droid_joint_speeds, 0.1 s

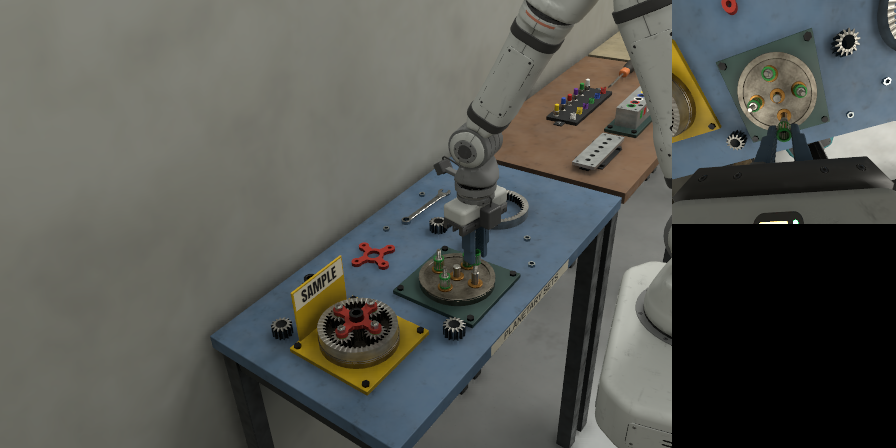R joints 11 19 134 -1 27 16, 417 -70 95, -1 0 -100, -45 -89 1, 19. Torso joints 538. Base. Camera 143 881 814, 42 -73 -54, -89 -44 -11

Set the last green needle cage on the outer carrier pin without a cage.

[0.00, 0.15, 0.03, 0.00, -0.19, 0.00, 0.85, 0.001, 0.000, 0.000, 0.00]
